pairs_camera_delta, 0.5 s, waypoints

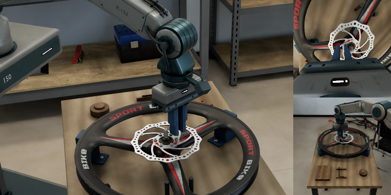R 72 70 1124, 5 86 51, -77 35 -53, 12. Camera 745, -5 -86 -50

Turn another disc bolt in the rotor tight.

position x=-1 y=+6 z=-8 rotation rx=-2.8 ry=-48.2 rz=-28.5
